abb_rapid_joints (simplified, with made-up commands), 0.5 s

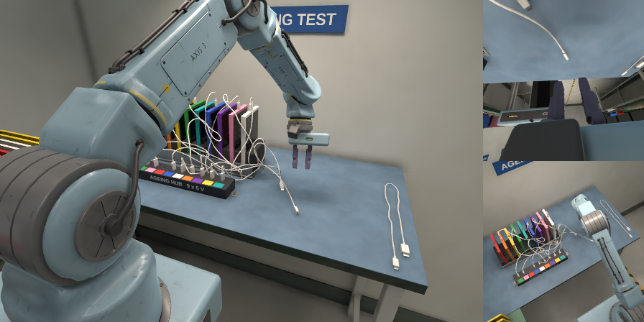R joints 1 57 -18 78 -16 78 -53, 597 -135 925, -36 -10 -93, 25 -97 0, 22. Torso joints 593. Camera -77 -248 1271, 82 34 -45, 38 -92 0
MoveAbsJ [0.8,57.2,-18.3,78.2,-16.3,77.6,-52.9], v10, fine, tool0;
g_MoveTo 21.7;
Set_torso [592.7];

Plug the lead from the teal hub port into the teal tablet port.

MoveAbsJ [-2.6,62.4,-20.7,77.8,-25.9,85.6,-56.5], v100, fine, tool0;
g_MoveTo 16.6;
